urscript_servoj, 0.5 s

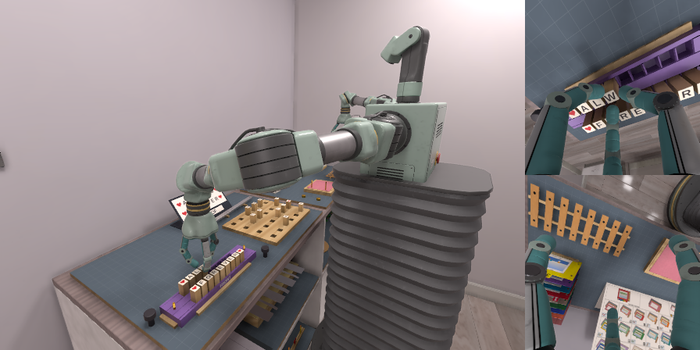R joints 112 64 -105 49 -129 124 30, 471 -641 279, 0 0 -100, 0 100 0, 142, tips 0 -82 147, 71 41 147, -71 41 147. L joints 100 84 -118 99 -119 88 -92, 364 548 79, -3 3 -100, 15 -99 -4, 23, tips 0 18 146, 18 -10 146, -18 -10 146. Torso joints 383. Base. Camera -131 872 492, 62 -73 -28, -77 -64 -2
servoj([1.9526, 1.1250, -1.8309, 0.8474, -2.2591, 2.1611, 0.5267]) # right
rq_move(0) # right
set_thumb([0.000, -0.082, 0.147]) # right
set_index([0.071, 0.041, 0.147]) # right
set_middle([-0.071, 0.041, 0.147]) # right
servoj([1.7515, 1.4739, -2.0665, 1.7270, -2.0799, 1.5311, -1.6007]) # left
rq_move(214) # left
set_thumb([0.000, 0.018, 0.146]) # left
set_index([0.018, -0.010, 0.146]) # left
set_middle([-0.018, -0.010, 0.146]) # left
set_torso([0.383])
set_base([0.000, 0.000, 0.0000])

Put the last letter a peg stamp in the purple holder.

servoj([1.9528, 1.1237, -1.8313, 0.8454, -2.2591, 2.1614, 0.5256]) # right
servoj([1.7596, 1.2381, -2.0150, 1.8817, -2.0761, 1.5887, -0.8428]) # left
rq_move(191) # left
set_thumb([0.000, 0.025, 0.146]) # left
set_index([0.023, -0.014, 0.146]) # left
set_middle([-0.023, -0.013, 0.146]) # left
